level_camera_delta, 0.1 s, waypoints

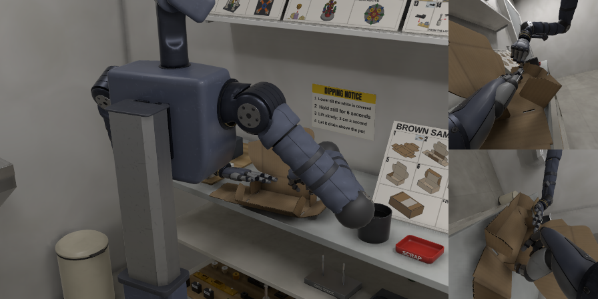R 218 802 1716, 25 86 45, -86 -2 51, 16, tips 15 26 124, 15 69 125, 7 43 68, -10 41 60, -22 40 55. L 49 867 1812, 35 77 -53, -80 54 27, 28, tips 56 -103 75, 26 -140 102, 4 -153 102, -18 -145 97, -40 -122 86. Base. Camera 878, -2 36 93, 100 4 0

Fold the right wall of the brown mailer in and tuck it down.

R487465470456500527501t500498500i500500500m500500503r500501504l501499505 L499508499495500503499t501501500i500497496m500500500r500500500l499502502 B500500500
